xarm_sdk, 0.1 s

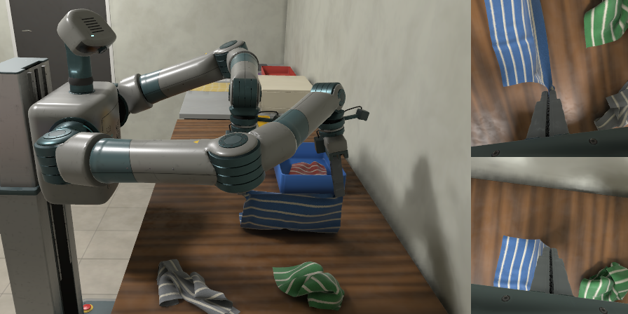R 752 -150 160, 22 0 -98, -2 -100 0, 2. L 494 -143 159, 0 0 -100, -2 -100 0, 2. Base. Camera 449 -1204 676, 2 93 -37, 100 -2 2
right.set_servo_cartesian([752.1, -149.6, 160.2, -179.8, -12.8, -1.4])
right.set_gripper_position(15)
left.set_servo_cartesian([494.4, -143.4, 159.2, -179.7, 0.0, -1.0])
left.set_gripper_position(14)
base.move(0.0, 0.0, 0.0)

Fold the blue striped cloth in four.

right.set_servo_cartesian([752.6, -152.1, 157.9, -180.1, -12.8, -1.4])
right.set_gripper_position(0)
left.set_servo_cartesian([494.4, -145.2, 157.8, -180.0, 0.0, -1.0])
left.set_gripper_position(15)
base.move(0.0, -0.2, 0.0)
